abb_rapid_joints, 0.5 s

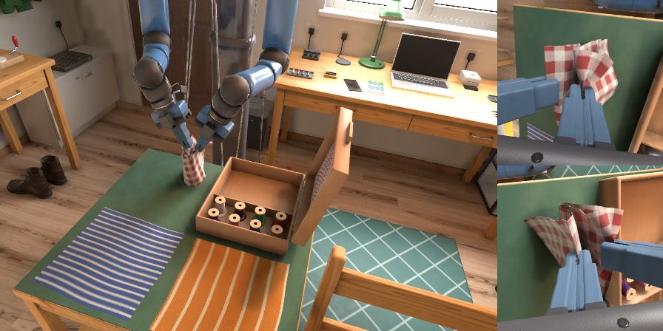R joints -25 2 99 24 -92 24, 397 21 912, -3 44 -90, -7 90 44, 2. L joints -6 -4 104 27 -99 7, 395 64 912, -3 -44 -90, 6 90 -44, 2. Torso joints 781. Base. Camera 1122 377 1465, -77 -17 -62, -28 96 8
T_ROB_R: MoveAbsJ [-25.0,2.0,99.1,23.7,-91.8,23.6], vmax, fine, tool0;
T_ROB_R: g_MoveTo 2.0;
T_ROB_L: MoveAbsJ [-6.3,-3.5,104.4,27.4,-98.9,7.5], vmax, fine, tool0;
T_ROB_L: g_MoveTo 2.4;
Set_torso [780.7];
Set_base [0.0,0.0,0.0];

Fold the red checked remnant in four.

T_ROB_R: MoveAbsJ [-21.9,0.2,96.9,26.1,-88.4,18.9], vmax, fine, tool0;
T_ROB_R: g_MoveTo 3.0;
T_ROB_L: MoveAbsJ [-9.9,-3.2,101.3,25.1,-95.2,9.2], vmax, fine, tool0;
T_ROB_L: g_MoveTo 3.2;
Set_base [-0.1,-0.1,0.0];
